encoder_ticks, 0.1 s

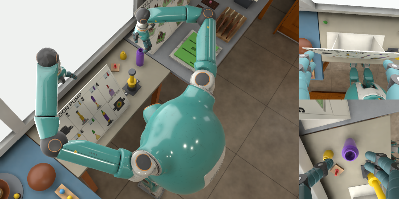R joints 96 85 -77 105 -78 86 51, 461 -330 175, 1 0 -100, -99 17 -1, 60, tips 0 -39 145, 12 38 147, -12 37 146. L joints 117 58 -64 79 -73 114 -37, 497 178 376, 0 0 -100, 0 -100 0, 126, tips 0 75 145, 12 -74 147, -12 -74 147. Torso joints 462. Base. Camera -76 444 1466, 21 -38 -90, -80 -60 6
3141,3014,1177,3239,1157,3026,2628,60,0,-39,145,12,38,147,-12,37,146,3379,2703,1322,2943,1222,3341,1625,126,0,75,145,12,-74,147,-12,-74,147,462,0,0,2048

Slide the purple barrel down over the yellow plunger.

3118,3007,1170,3246,1140,2999,2635,60,0,-39,145,12,38,146,-12,38,146,3379,2703,1322,2943,1222,3341,1625,126,0,75,145,12,-74,147,-12,-74,147,462,0,0,2048
